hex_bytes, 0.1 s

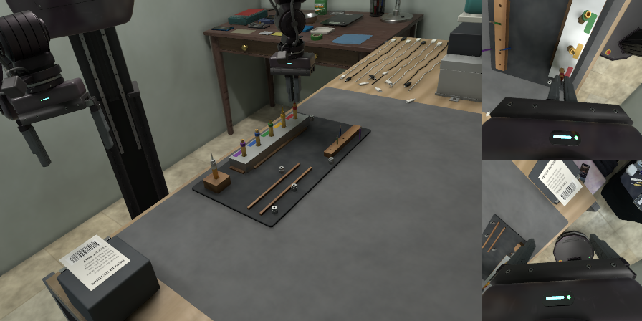R -348 319 594, 12 99 -13, -98 10 -15, 110. L 93 440 982, 0 100 0, -90 0 44, 7. Base. Camera 539, -7 54 84, 99 13 0

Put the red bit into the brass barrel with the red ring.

800800800800800800000800800800800800800E07800800800
